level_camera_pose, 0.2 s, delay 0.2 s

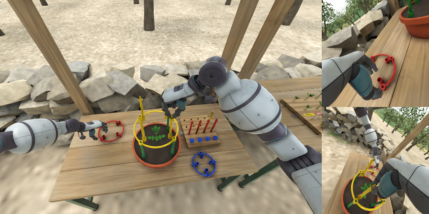R 50 442 383, -1 100 -1, -97 0 25, 0, tips 21 46 153, 24 70 155, 9 56 79. L -452 841 534, 0 100 1, -52 1 -85, 61, tips 22 -17 153, 34 -98 155, 9 -98 154. Head 3 46. Camera 910, 0 72 70, 100 0 0
R513611346499600499403500525000t500500500i500500500m500500500 L387710384500600501448501415061t500500500i500500500m500500500 E500500

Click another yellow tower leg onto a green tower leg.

R513615346500600499403500525000t501508498i501493498m500499501
